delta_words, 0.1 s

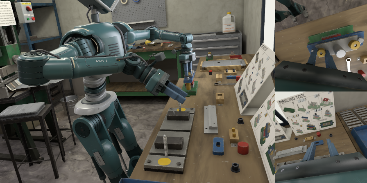R 117 279 753, 77 59 -23, -29 1 -96, 38. L 267 376 1420, 1 100 -1, 71 0 70, 26. Base. Camera 502, -4 31 95, 99 12 0

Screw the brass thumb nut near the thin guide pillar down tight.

R right 0 L left 1 away 1 cw 27 close 26 B500500500
